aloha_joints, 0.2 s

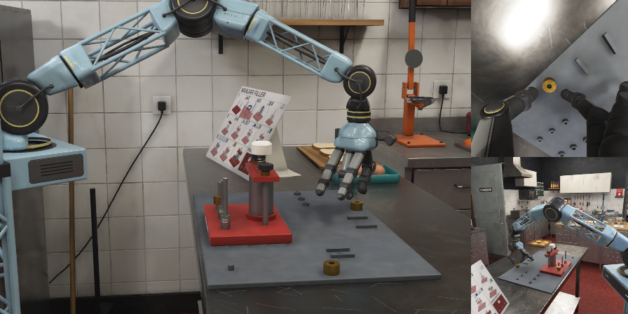R joints 23 58 -30 66 28 62 117, 726 -527 68, 0 0 -100, -99 -16 0, 43, tips 0 -34 175, 30 125 157, 0 32 178, -30 125 157. Torso joints 528. Base. Camera -505 -1506 465, 63 75 -20, 77 -64 0
[0.404, 1.006, -0.516, 1.160, 0.485, 1.090, 2.040, 0.28, 0.000, -0.034, 0.175, 0.030, 0.125, 0.157, 0.000, 0.032, 0.178, -0.030, 0.125, 0.157, 0.528, 0.000, 0.000, 0.000]

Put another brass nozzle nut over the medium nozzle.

[0.408, 1.014, -0.514, 1.157, 0.487, 1.085, 2.038, 0.28, 0.000, -0.034, 0.175, 0.030, 0.125, 0.157, 0.000, 0.032, 0.178, -0.030, 0.125, 0.157, 0.528, 0.000, 0.000, 0.000]
